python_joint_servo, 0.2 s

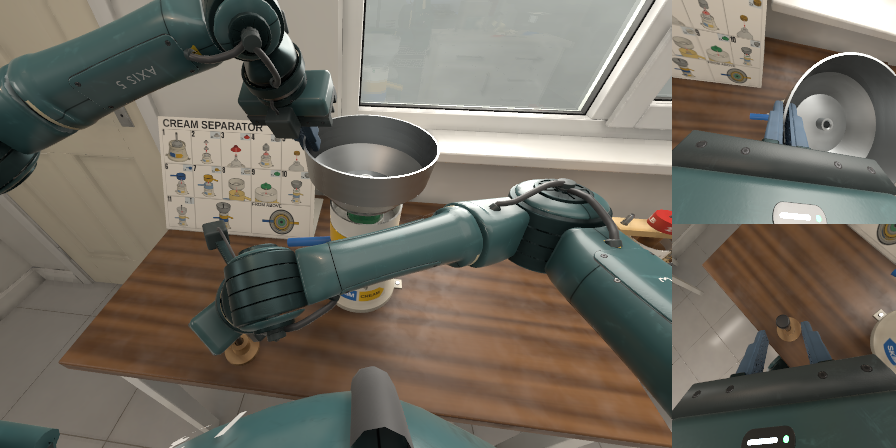R joints 82 -3 -93 113 -128 72 62, 304 188 162, 30 49 -82, 86 -52 0, 46. L joints 97 36 -73 107 -106 91 64, 514 97 337, 53 -13 -84, -12 -99 8, 5. Torso joints 338. Base. Camera 112 9 532, 73 9 -67, 12 -99 0
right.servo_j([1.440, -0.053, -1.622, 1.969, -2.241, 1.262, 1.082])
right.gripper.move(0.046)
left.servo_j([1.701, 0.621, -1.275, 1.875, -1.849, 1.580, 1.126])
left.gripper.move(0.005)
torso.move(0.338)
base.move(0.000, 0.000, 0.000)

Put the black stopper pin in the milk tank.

right.servo_j([1.440, -0.053, -1.622, 1.970, -2.242, 1.262, 1.082])
left.servo_j([1.694, 0.622, -1.271, 1.880, -1.849, 1.569, 1.131])
left.gripper.move(0.000)
